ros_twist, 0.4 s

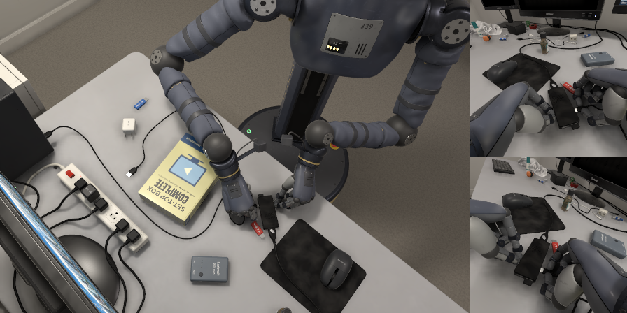R 471 -163 0, -9 38 -92, 95 30 3, 0, tips 17 34 107, 19 55 108, 6 45 65, -10 42 58, -21 41 53. L 448 -99 15, 18 -48 -86, -94 -35 0, 0, tips 15 -45 124, 16 -54 126, 6 -45 63, -10 -43 56, -22 -42 51. Base. Camera 880 -230 1028, -48 0 -88, -14 99 7

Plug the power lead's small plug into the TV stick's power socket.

right_twist: {linear: {x: -0.003, y: -0.005, z: 0.001}, angular: {x: -0.11, y: 0.40, z: -0.07}}
right_gripper: {position: 0.000}
right_thumb: {thumb_x: 0.000, thumb_y: 0.000, thumb_z: 0.000}
right_index: {index_x: 0.000, index_y: 0.000, index_z: 0.000}
right_middle: {middle_x: 0.000, middle_y: 0.000, middle_z: 0.000}
right_ring: {ring_x: 0.000, ring_y: 0.000, ring_z: 0.000}
right_little: {little_x: 0.000, little_y: 0.000, little_z: 0.000}
left_twist: {linear: {x: 0.000, y: 0.000, z: 0.000}, angular: {x: 0.00, y: 0.00, z: 0.00}}
left_gripper: {position: 0.000}
left_thumb: {thumb_x: -0.001, thumb_y: 0.022, thumb_z: 0.007}
left_index: {index_x: -0.003, index_y: -0.020, index_z: 0.010}
left_middle: {middle_x: 0.000, middle_y: 0.003, middle_z: 0.003}
left_ring: {ring_x: 0.000, ring_y: 0.003, ring_z: 0.004}
left_little: {little_x: 0.001, little_y: 0.002, little_z: 0.001}
cmd_vel: {linear: {x: 0.000, y: 0.000}, angular: {z: 0.000}}
